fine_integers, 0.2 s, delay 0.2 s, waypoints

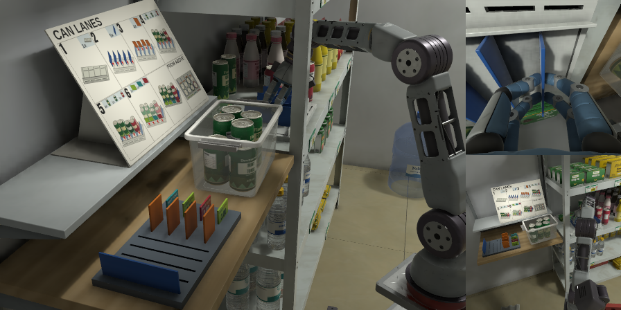R 358 -588 67, 39 -22 -89, 84 49 24, 0, tips 18 -8 145, 18 6 145, -18 5 145, -18 -9 146. Base. Camera 1387 407 600, -59 -68 -44, -75 66 -1
35828,-58819,6712,13873,22906,198,0,1821,-843,14516,1842,565,14540,-1842,542,14545,-1842,-882,14577,0,0,0

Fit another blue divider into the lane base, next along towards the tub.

36180,-57940,5911,13981,23808,-978,0,1822,656,13718,1842,-1368,13537,-1842,-1513,13393,-1842,1368,13360,-8,12,0
